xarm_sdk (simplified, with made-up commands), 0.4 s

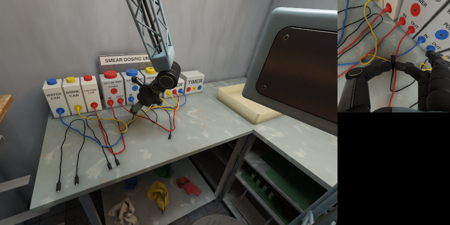R 699 42 901, 62 16 -77, 43 -89 16, 5, tips 0 -17 158, 30 94 177, 0 11 161, -30 101 173. Camera 119 391 1332, 59 -58 -56, -67 -74 7
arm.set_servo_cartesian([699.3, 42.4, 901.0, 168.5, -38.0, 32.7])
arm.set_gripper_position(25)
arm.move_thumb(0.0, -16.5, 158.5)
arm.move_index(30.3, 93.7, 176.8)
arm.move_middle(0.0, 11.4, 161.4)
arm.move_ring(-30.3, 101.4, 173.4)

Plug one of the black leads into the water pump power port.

arm.set_servo_cartesian([757.1, -2.5, 913.9, 169.3, -37.1, 6.0])
arm.set_gripper_position(0)
arm.move_thumb(0.0, 8.0, 140.2)
arm.move_index(30.3, 94.8, 175.8)
arm.move_middle(0.0, -25.9, 129.9)
arm.move_ring(-30.3, 95.2, 176.1)
